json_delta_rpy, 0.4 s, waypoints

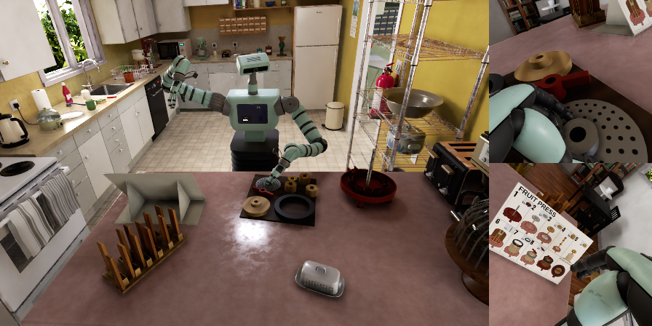R 367 -350 421, 0 0 -100, 96 -29 0, 81, tips 13 -10 103, 18 89 104, 3 90 105. L 486 121 26, -11 -49 -87, -97 23 0, 31, tips 13 -9 104, 13 -69 106, 5 -36 63. Base. Camera 1762 206 879, -86 -14 -50, -13 99 -5

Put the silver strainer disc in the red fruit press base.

{"right": {"position": {"x": -0.1, "y": 0.0, "z": 0.0}, "rotation": {"roll": -0.1, "pitch": 0.0, "yaw": 0.0}}, "left": {"position": {"x": -0.9, "y": -1.1, "z": -2.1}, "rotation": {"roll": 0.0, "pitch": -0.1, "yaw": 0.1}, "grip": 0.27, "thumb": {"thumb_x": 0.4, "thumb_y": -5.6, "thumb_z": 0.0}, "index": {"index_x": 0.0, "index_y": 8.7, "index_z": 0.0}, "middle": {"middle_x": -0.1, "middle_y": -0.3, "middle_z": 0.0}}, "base": {"forward": 0.1, "left": 0.1, "turn_left": 0.0}}
